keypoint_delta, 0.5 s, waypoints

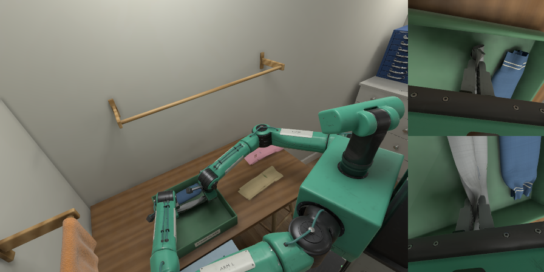R -100 889 661, -14 96 26, -44 -30 85, 9. L -277 889 570, -14 95 27, -45 -30 84, 4. Base. Camera 1730, -8 60 80, 99 13 0

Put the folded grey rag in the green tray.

R505508491514504472517513466 L505507492517513465514505471
